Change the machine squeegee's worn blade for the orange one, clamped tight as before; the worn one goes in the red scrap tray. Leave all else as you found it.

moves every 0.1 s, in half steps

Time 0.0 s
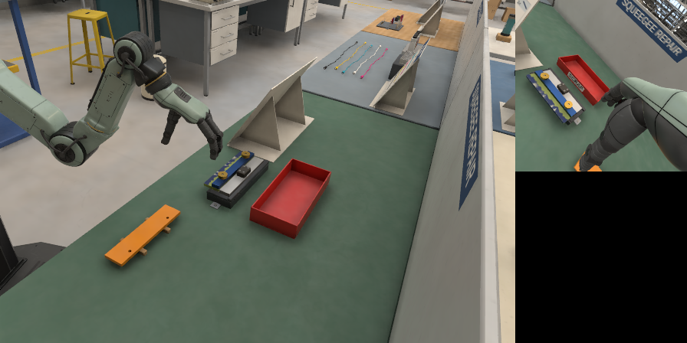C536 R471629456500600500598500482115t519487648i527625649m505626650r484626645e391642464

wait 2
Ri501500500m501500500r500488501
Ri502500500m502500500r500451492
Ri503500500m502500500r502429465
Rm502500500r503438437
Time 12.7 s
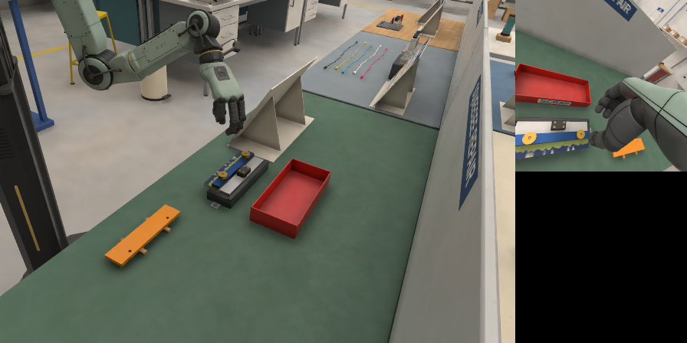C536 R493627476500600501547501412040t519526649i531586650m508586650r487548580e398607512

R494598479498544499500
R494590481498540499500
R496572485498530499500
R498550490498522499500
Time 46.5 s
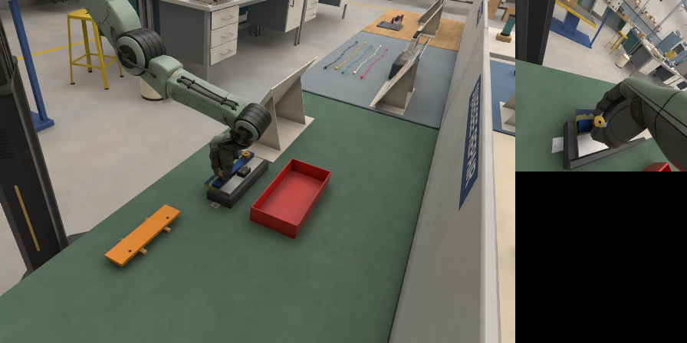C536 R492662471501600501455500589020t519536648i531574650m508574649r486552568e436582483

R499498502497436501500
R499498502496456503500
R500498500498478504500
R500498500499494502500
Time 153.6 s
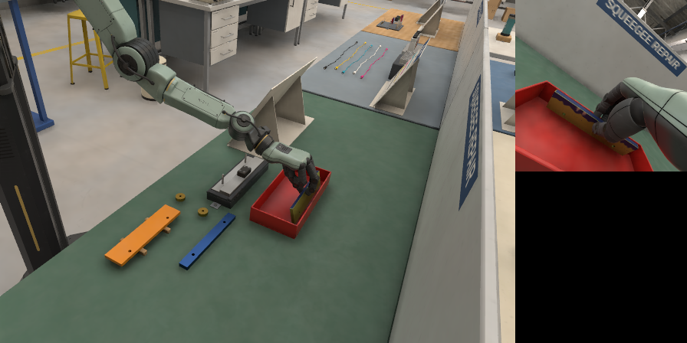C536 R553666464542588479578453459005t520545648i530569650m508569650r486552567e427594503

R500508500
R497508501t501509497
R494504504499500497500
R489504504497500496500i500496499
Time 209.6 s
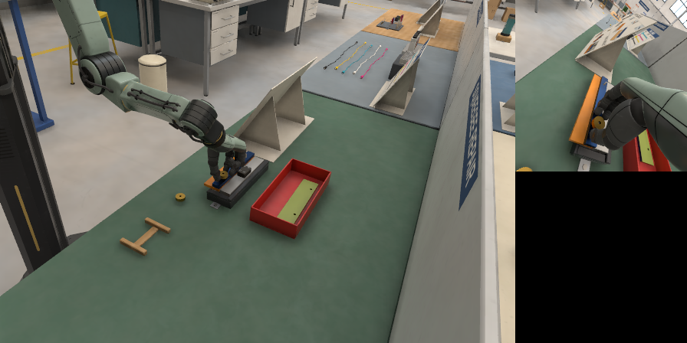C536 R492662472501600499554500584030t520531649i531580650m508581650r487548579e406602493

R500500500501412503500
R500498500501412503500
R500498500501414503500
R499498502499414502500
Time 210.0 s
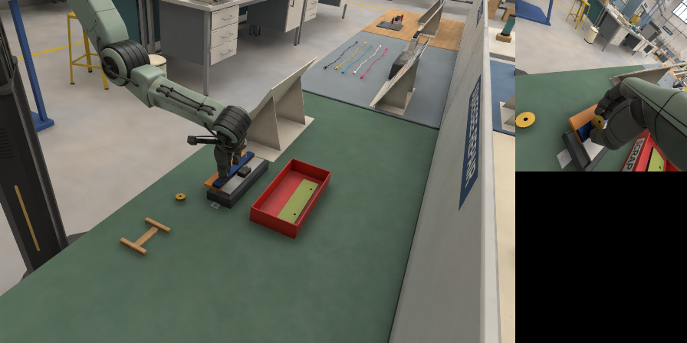C536 R492662472501600500489500599030t520531649i531580650m508581650r487548579e425590484

R499498502499414502500
R497498501498414504500
R497496501498426504500
R499496502498448504500
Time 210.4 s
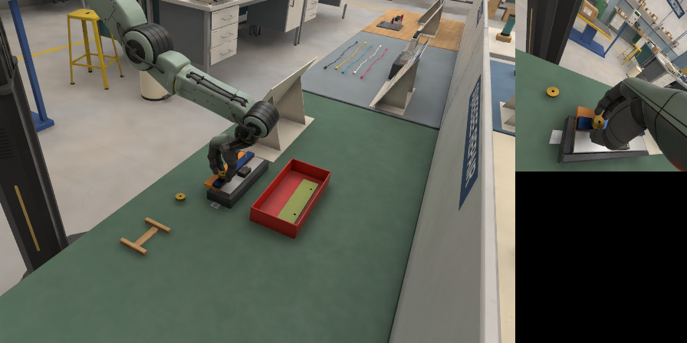C536 R492662472501600501436500577030t520531649i531580650m508581650r487548579e440578484

R499498502498470504500
hold
hold
hold
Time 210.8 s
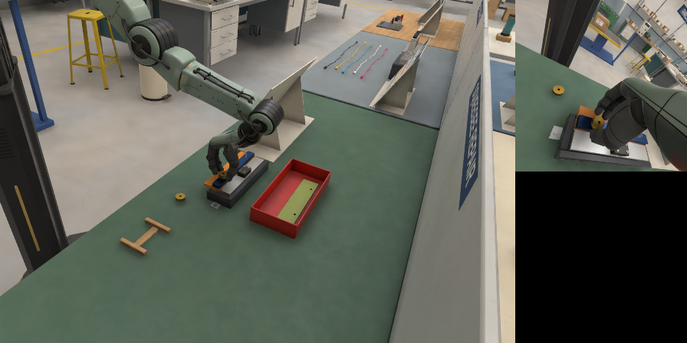C536 R492662472500600500429500571030t520531649i531580650m508581650r487548579e443576485

hold
Rt500503500i500496500m500497500
R500500500500502500500t500504500i500495500m500495500
Rt500504500i500495500
R498500499500502500500t500499500i500495500m500495500
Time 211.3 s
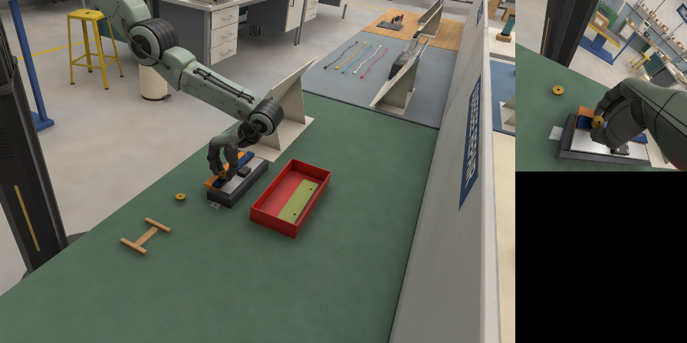C536 R492662472500600500430500571023t520534649i531576650m508577650r487548579e443576485

R498500499500506500500i500499500m500495500
R499500502500510500500m500495500
R500500500500520500500t500504499i500498499m500500499
R501500498498534499500t500508499i500496499m500499499r500500498
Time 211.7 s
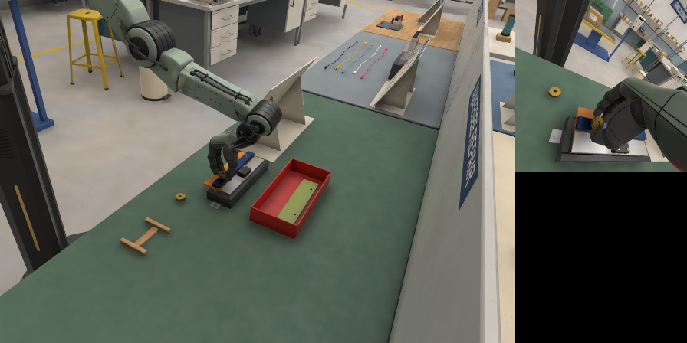C536 R492662472499600500437500577023t520532649i531575650m508573650r487548579e442577484

R501500498499556497500t501510498i499495499r500500496
R500500500501576498500t501509498m500496498
R498500499503584499500t502509498i499494498m500496498r500500496
R497500501501586498500r500500497
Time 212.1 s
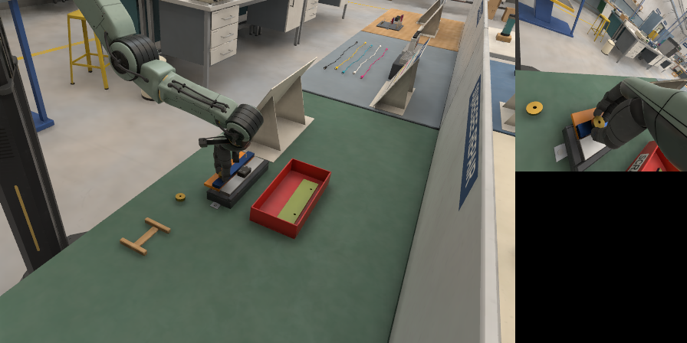C536 R492662472500600499477500597020t518535648i531574650m508574649r487548576e429587484

R499500502500586500500r500500497
R500500500500588500500t503509498r500501497
R500500500501588498500
R499500502499586497500r500501497
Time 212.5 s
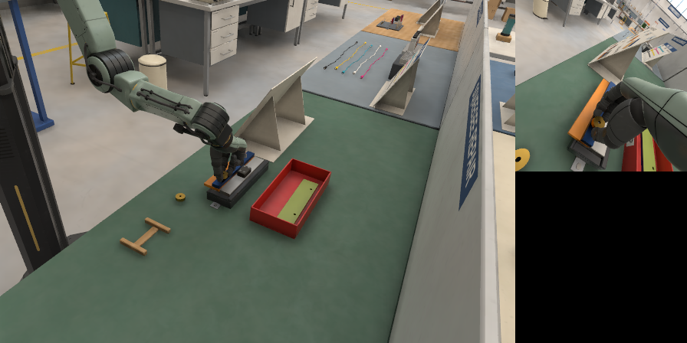C536 R492662472499600500543501590020t518535648i531574650m508574649r487549572e411600490

R499500502499584497500
R499500502499580497500t504509498r500501497
R499500502499576497500
R499500502498572499500
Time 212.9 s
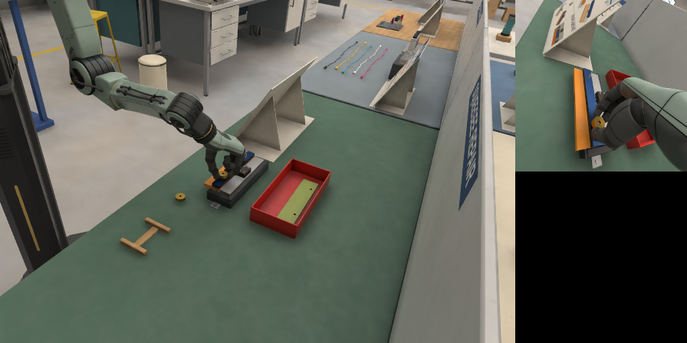C536 R492662472499600500591500541020t519535648i531573650m508574649r487550568e395607501

R499500502498568499500r500501499
R499500502499562497500
R500500500498558499500
R502498501498556499500
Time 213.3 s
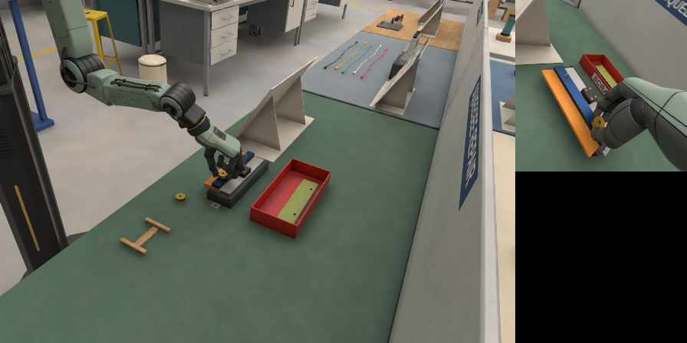C536 R492662471499600501600501493019t520535648i531574650m508574649r487551567e386609509

R501500503498554499500
R501500503498552499500
R501498503498552499500
R502498501498552499500
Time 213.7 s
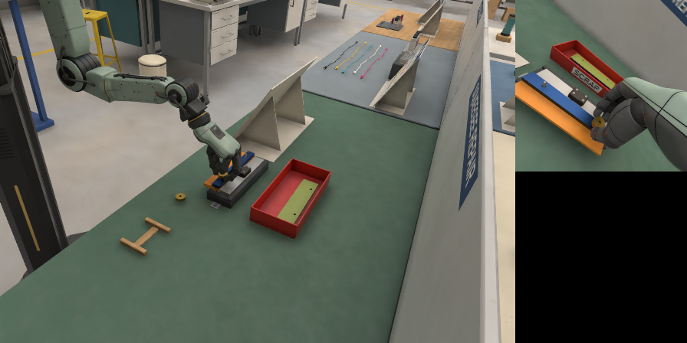C536 R492662472500600501588500453019t520535648i531574650m508574649r487551567e382610512

R502500501497554501500
R502498501499554502500
R502498501499556502500
R502500501497560501500
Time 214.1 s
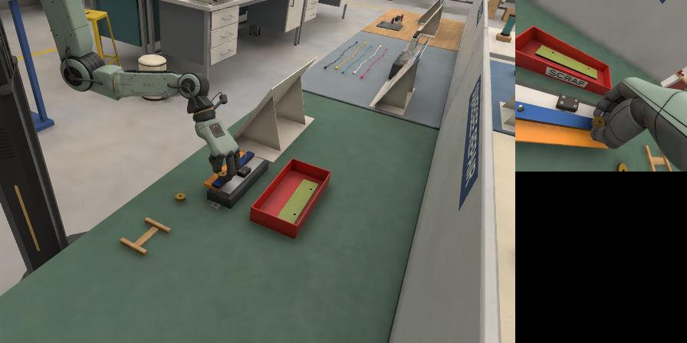C536 R492662472500600501561501421019t520535648i531574650m508574649r487551567e386609512

R502500501497564501500
R502498501499568502500
R502500501499572502500
R502500501499576502500
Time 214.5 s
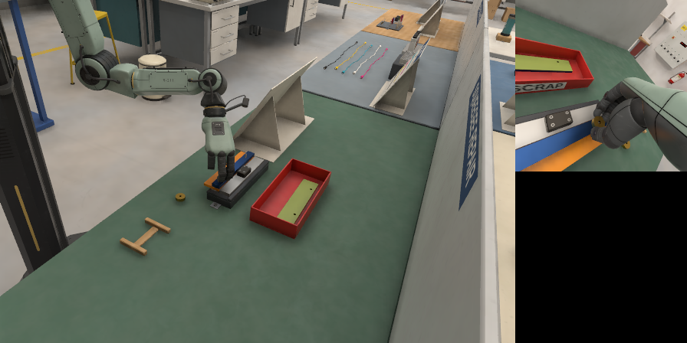C536 R492662472501600500513500401019t520535648i531574650m508574649r487551567e398607512

R502498501499582502500
R502498501501584503500
R502498501501584503500
R502498501501570503500
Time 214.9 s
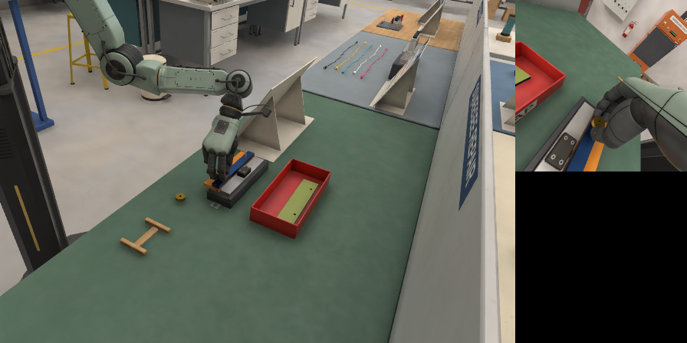C536 R492662472501600500459501409019t520535648i531574650m508574649r487551567e417600511

R502498501501550503500
R502498501501530503500
hold
R502498501499502502500
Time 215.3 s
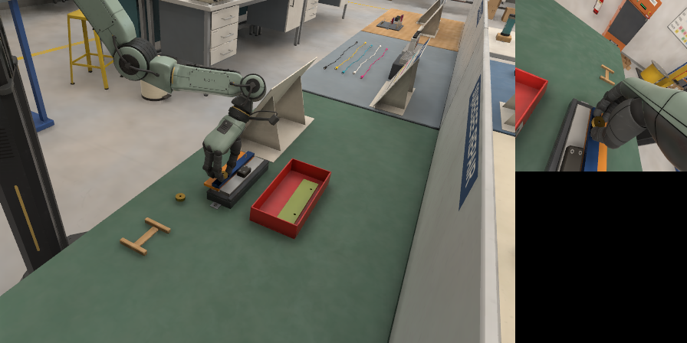C536 R492662472500600500431500428019t520535648i531574650m508574649r487551567e425596509

hold
Rm499497499
R500498500500498500500t501504499i499497499m500498499
R500498500500496500500t500499500i500499500m501500500
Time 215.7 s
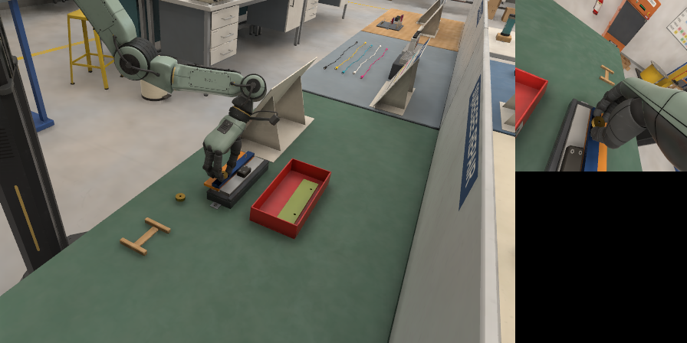C536 R492662472500600500431500427020t520535648i531574650m508574649r487551567e425596509

R500498500500488500500i500501500m501501500
R500500500500474500500t500499500m500501500
R502500501500452500500t500499500i500501500m500501500
R500500500501430498500t500498500i500502500m500502500
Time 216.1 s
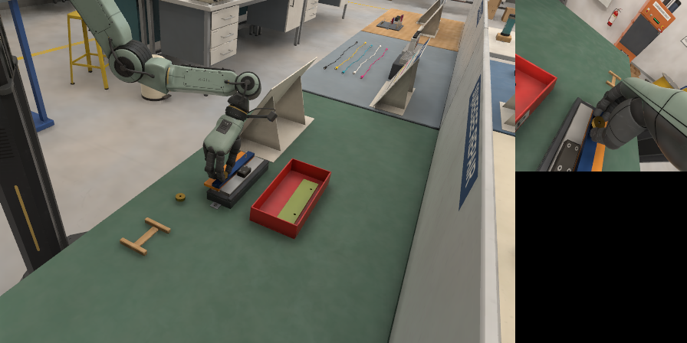C536 R492662472500600500449500414023t520534648i531576650m509576650r487551567e419599510

R499500502501420498500t500497500i500503500m500503500
R497500501500418500500t500498500m500502499
R498500499498418499500t500500499
R500502500499422497500t500501500i500501500m500501500r500499502
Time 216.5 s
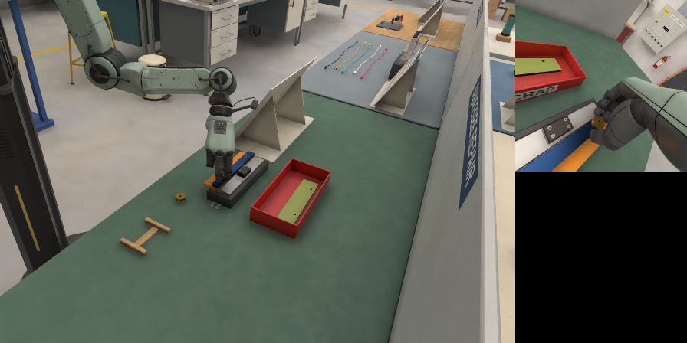C536 R492662472499600500509500400028t520531648i531578650m509579649r487551567e400607512

R500502500501426498500i500502500r500498506
R498500499501432498500t500500501m500501501
R498500499499436497500r500499507
R500502500499440497500i499501500m499501500r500499506
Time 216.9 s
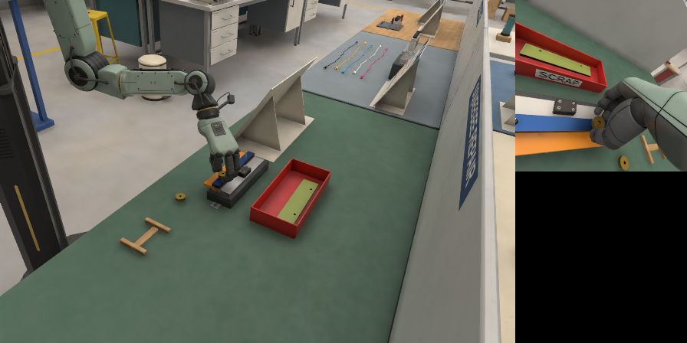C536 R492662472499600500559500419029t520532649i531580650m509580650r487549574e387609512

R500502500501444498500r500499506
R500502500503446499500
R498502499503448499500
R500500500501448498500
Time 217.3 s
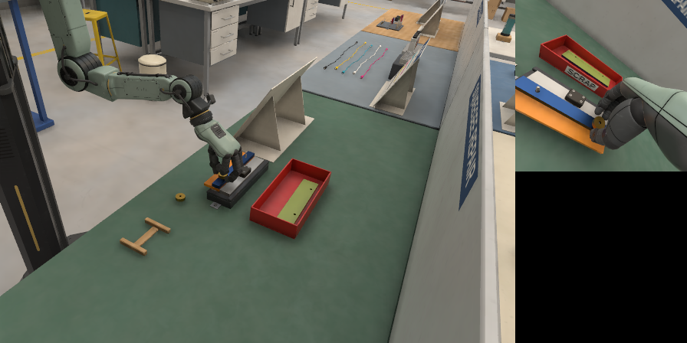C536 R492662472499600500587501451030t520532649i530581650m508581649r487548579e383610512

R500500500501448498500
R500500500501448498500
R500500500500446500500
R501500498502444501500
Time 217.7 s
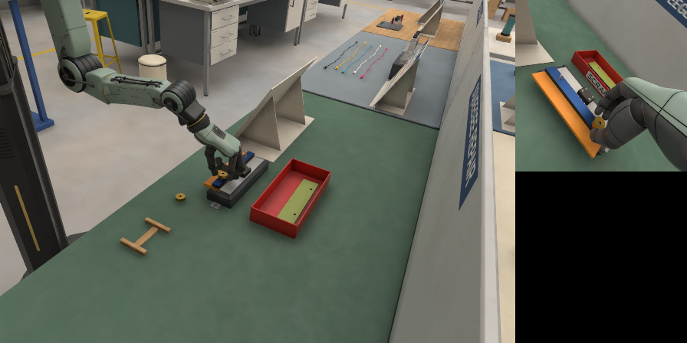C536 R492662472500600499600500491030t520532649i530581650m508581649r487548580e385609509

R501500498502442501500
R500500500502438501500
R498502499502432501500
R498502499502428501500
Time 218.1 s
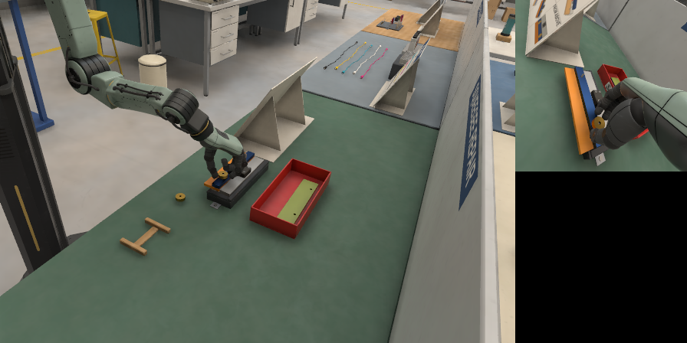C536 R492662472500600500592500539030t520532649i530581650m508581649r487548580e394607502

R500500500501424503500
R501500498501420503500
R501500498501416503500
R500498500501412503500
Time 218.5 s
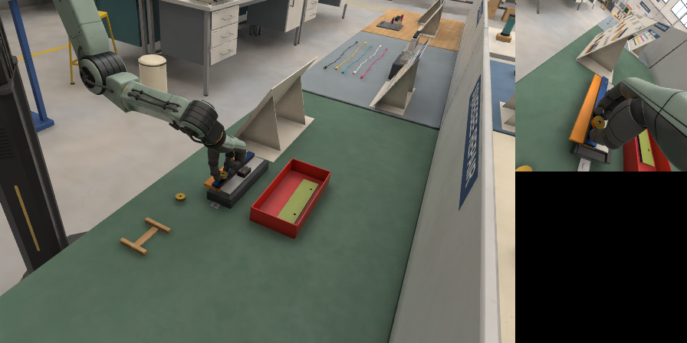C536 R492662472501600500553500585030t520532649i530581650m508581649r487548580e409601491

R499498502501412503500
R499498502499412502500
R500498500499414502500
R500498500501414503500
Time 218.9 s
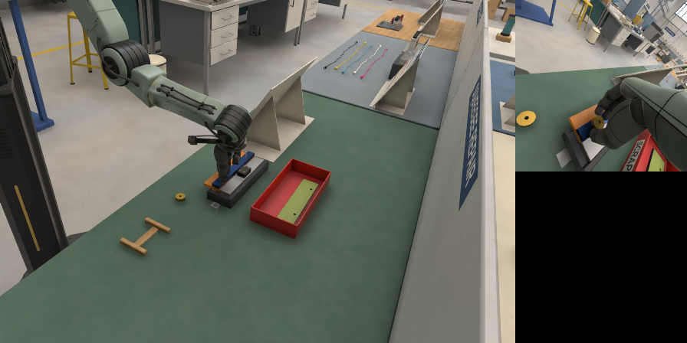C536 R492662472501600500488500599030t520532649i530581650m508581649r487548580e427589484

R499498502498414504500
R499498502498420504500
R499498502498440504500
R497498501498462504500
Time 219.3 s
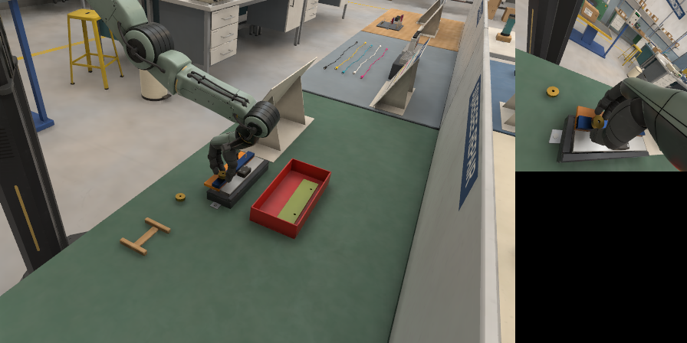C536 R492662472501600501435500576030t520532649i530581650m508581649r487548580e441577484

R497498501499482502500
hold
hold
hold
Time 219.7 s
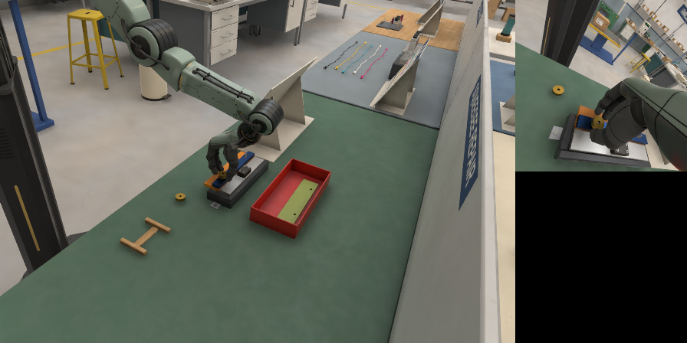C536 R492662472500600501429500571030t520532649i530581650m508581649r487548580e443576485

R500500500t500503500i500498500m500498500
Rt500506500i500495500m500496500
R500500500498502499500
R498500499500504500500t499500500i500495500m500496500
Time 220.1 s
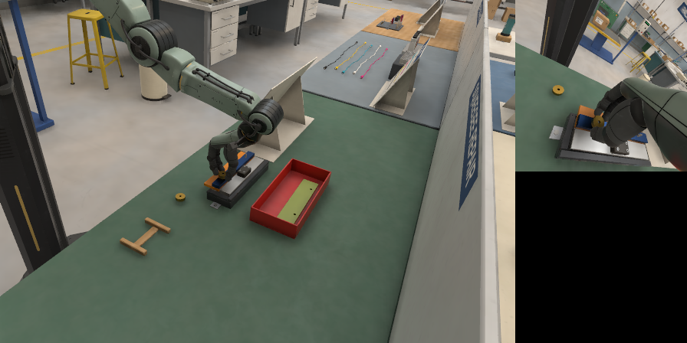C536 R492662472500600500430500572023t520535649i530577650m508577649r487548580e443576485

R497500501500506500500i500495500m500496500
R500500500500510500500i500495500m500496500
R500500500500520500500i500500499m500496500
R500500500500534500500t501503499i500498499m501500500
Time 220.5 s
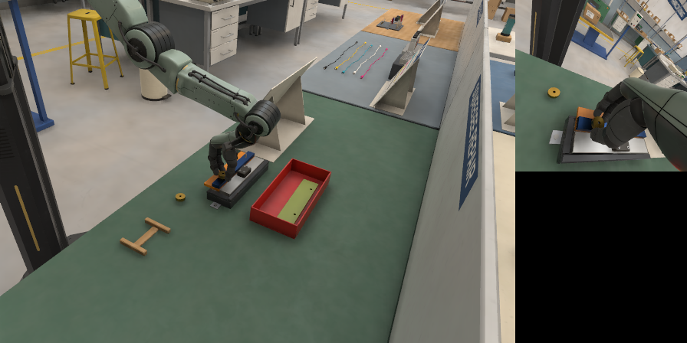C536 R492662472500600500440500580022t519533649i531574650m508574650r487548580e441578485

R501502498500556500500t501507498i500497499m500499499r500500499
R501502498500576500500t502511498i499494499m500497498r500500497
R500500500501584498500t502512498i499493499m500495498r500500496
R498500499501586498500t502510498
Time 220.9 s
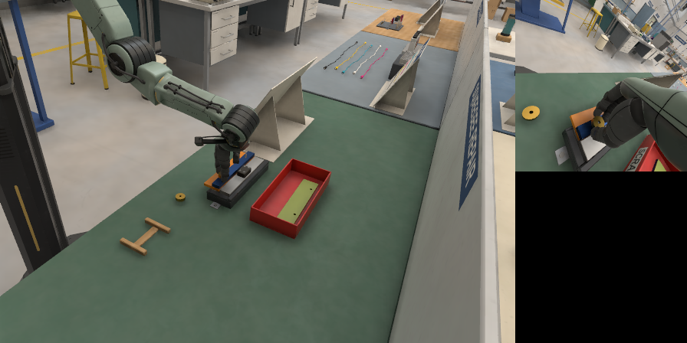C536 R492662472499600500485500599020t519535649i531574650m508574650r487548577e429587484

R498500499501586498500i499493498m500495498r500500497
R499502502501586498500r500500497
R499502502501588498500r500500497
R497500501498588499500t502511497r500501497
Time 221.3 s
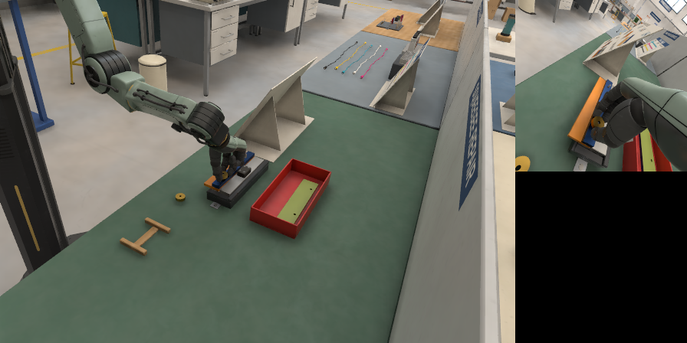C536 R492662472499600500550500587019t519535649i531573650m508574649r487548573e411600490

R497500501498586499500r500501497
R499500502499580497500
R499500502499576497500t503511497r500501497
R499500502498570499500
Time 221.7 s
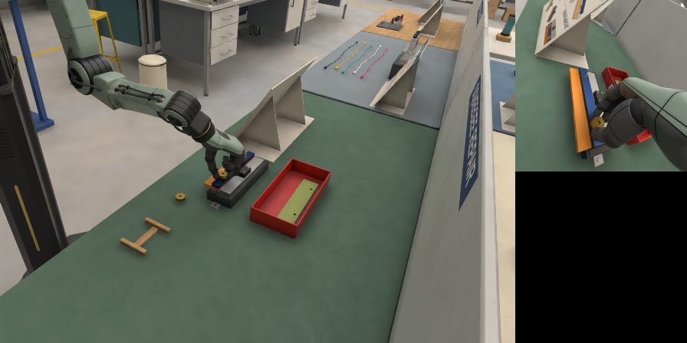C536 R492662472499600500594500534019t518535649i531573650m508574649r487550569e395607501

R500500500498566499500
R499500502498562499500r500502498
R499500502498558499500
R502500501498556499500
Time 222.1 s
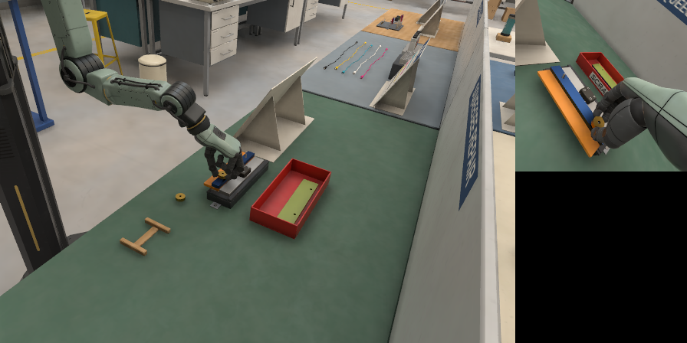C536 R492662471499600501599501488019t519535649i531573650m508574649r487552567e386609509

R501500503498554499500
R501500503498552499500
R502500501498552499500
R502500501498554499500
